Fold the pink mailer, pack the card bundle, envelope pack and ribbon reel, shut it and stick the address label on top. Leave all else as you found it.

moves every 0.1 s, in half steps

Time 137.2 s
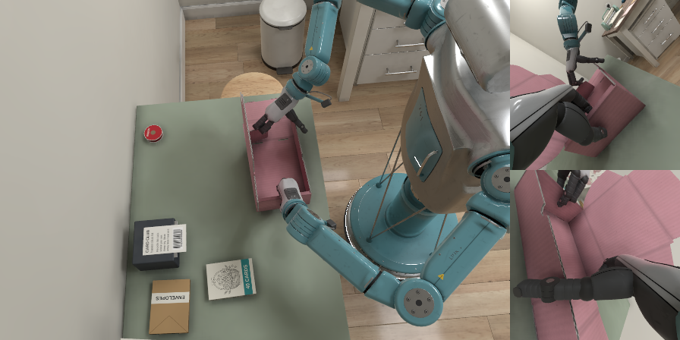C563 R504775426472596508425483436071t594483587i523566597m505571603e556708504 L512776366477596518513521403004t514470625i517447623m506455563e578732288

R507504502 Lm500501502
Lt501494499
Lm500500502
R501504501
hold
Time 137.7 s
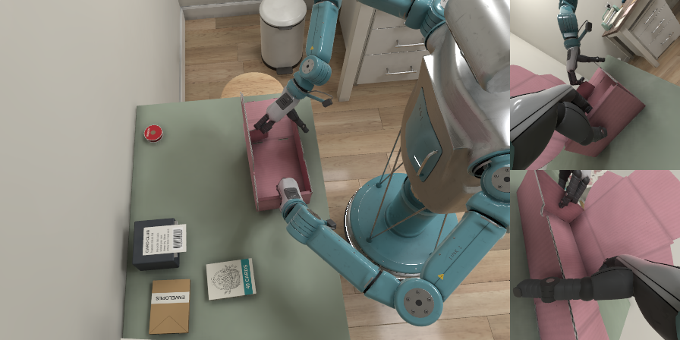C563 R505775426472596508425483436070t594483587i523566597m505570603e556708504 L512776366477596518513521403004t514470625i517446624m506456564e578732288

hold
Lt500495499
hold
Li500502499
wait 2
R496502501
R494500500
R496500501
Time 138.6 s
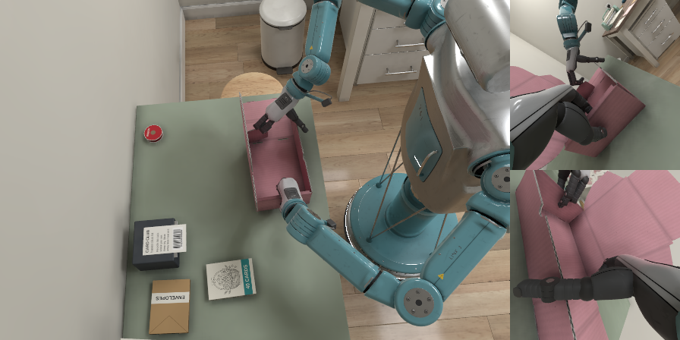C563 R505775426472596508425484436070t594483587i523566597m505569603e556707504 L512776366477596518513521403004t514470625i517446624m506455564e578732288

hold
hold
hold
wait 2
R497502500 L501506501492500500500
